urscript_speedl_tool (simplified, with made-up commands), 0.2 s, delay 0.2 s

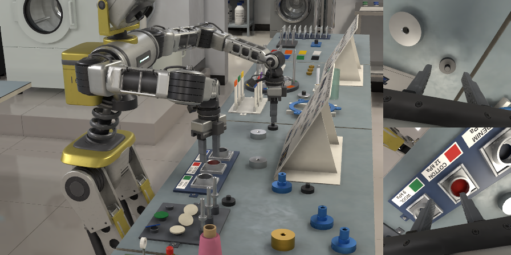R 38 682 1733, 0 100 0, 65 0 76, 50. L 282 696 2151, 0 100 0, 7 0 100, 60. Base. Camera 1567, -1 32 95, 100 2 0

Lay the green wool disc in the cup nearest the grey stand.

right: speedl(in_tool([-0.067, -0.227, 0.000, -0.02, 0.00, 0.06]), a=5)
right: rq_move(139)
left: speedl(in_tool([0.000, 0.000, 0.000, 0.00, 0.00, 0.00]), a=5)
left: rq_move(116)
set_base([0.000, 0.000, 0.00])
